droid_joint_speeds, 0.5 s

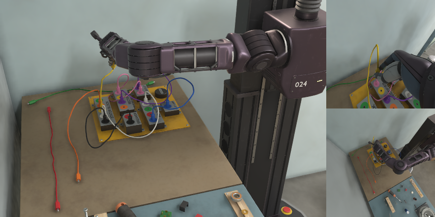R joints 153 85 41 90 52 35 -85, -344 -492 164, -49 -30 -82, -51 86 -1, 0, tips 14 30 104, 13 48 106, 6 38 53, -8 36 47, -19 35 42. Torso joints 639. Base. Camera 978 -711 829, -80 25 -55, 30 95 -1

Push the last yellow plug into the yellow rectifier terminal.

[-0.01, 0.10, 0.48, -0.07, -0.82, -0.27, 1.16, 1.00, -0.008, -0.026, 0.014, -0.007, 0.027, 0.017, 0.000, 0.000, 0.000, 0.000, 0.000, 0.000, 0.000, 0.000, 0.000, 0.000, 0.000, 0.000, 0.000]
